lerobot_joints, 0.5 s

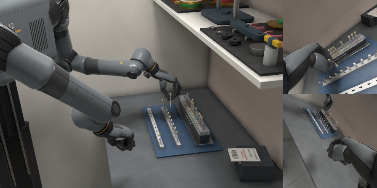R joints 93 47 -120 103 -118 9 -145, 442 -18 157, 1 0 -100, 46 89 0, 0, tips 36 77 95, 30 110 121, 6 41 65, -13 37 59. L joints -19 24 1 115 -3 -64 45, 447 440 150, 6 4 -100, -81 -58 -7, 7, tips 24 -42 123, 24 -56 124, 6 -76 125, -15 -76 121. Torso joints 876. Base. Camera 890 -783 804, -38 81 -44, 91 41 -4
{"right_j1.pos": 92.5, "right_j2.pos": 47.1, "right_j3.pos": -120.0, "right_j4.pos": 103.3, "right_j5.pos": -118.0, "right_j6.pos": 9.5, "right_j7.pos": -144.9, "right_grip.pos": 0, "right_thumb_x.pos": 35.6, "right_thumb_y.pos": 77.0, "right_thumb_z.pos": 94.8, "right_index_x.pos": 29.5, "right_index_y.pos": 110.1, "right_index_z.pos": 120.9, "right_middle_x.pos": 5.6, "right_middle_y.pos": 40.5, "right_middle_z.pos": 64.6, "right_ring_x.pos": -13.0, "right_ring_y.pos": 37.4, "right_ring_z.pos": 59.4, "left_j1.pos": -19.1, "left_j2.pos": 24.2, "left_j3.pos": 1.3, "left_j4.pos": 115.3, "left_j5.pos": -3.2, "left_j6.pos": -63.8, "left_j7.pos": 44.7, "left_grip.pos": 7, "left_thumb_x.pos": 24.2, "left_thumb_y.pos": -42.1, "left_thumb_z.pos": 123.1, "left_index_x.pos": 24.3, "left_index_y.pos": -55.5, "left_index_z.pos": 124.0, "left_middle_x.pos": 5.6, "left_middle_y.pos": -75.8, "left_middle_z.pos": 124.8, "left_ring_x.pos": -15.2, "left_ring_y.pos": -76.1, "left_ring_z.pos": 121.1, "t1.pos": 876.4, "forward.pos": 0.0, "left.pos": 0.0, "turn_left.pos": 0.0}

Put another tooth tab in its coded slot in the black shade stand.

{"right_j1.pos": 92.6, "right_j2.pos": 47.1, "right_j3.pos": -120.2, "right_j4.pos": 103.2, "right_j5.pos": -117.9, "right_j6.pos": 9.3, "right_j7.pos": -145.0, "right_grip.pos": 0, "right_thumb_x.pos": 35.5, "right_thumb_y.pos": 77.0, "right_thumb_z.pos": 94.7, "right_index_x.pos": 29.4, "right_index_y.pos": 110.1, "right_index_z.pos": 120.9, "right_middle_x.pos": 5.6, "right_middle_y.pos": 40.3, "right_middle_z.pos": 65.0, "right_ring_x.pos": -12.8, "right_ring_y.pos": 37.3, "right_ring_z.pos": 59.4, "left_j1.pos": -15.4, "left_j2.pos": 32.7, "left_j3.pos": 10.9, "left_j4.pos": 103.0, "left_j5.pos": 12.1, "left_j6.pos": -56.3, "left_j7.pos": 36.1, "left_grip.pos": 0, "left_thumb_x.pos": 26.6, "left_thumb_y.pos": -56.9, "left_thumb_z.pos": 116.8, "left_index_x.pos": 23.2, "left_index_y.pos": -42.0, "left_index_z.pos": 118.4, "left_middle_x.pos": 5.6, "left_middle_y.pos": -75.4, "left_middle_z.pos": 124.8, "left_ring_x.pos": -15.7, "left_ring_y.pos": -76.1, "left_ring_z.pos": 121.1, "t1.pos": 876.4, "forward.pos": 0.0, "left.pos": 0.0, "turn_left.pos": 0.0}
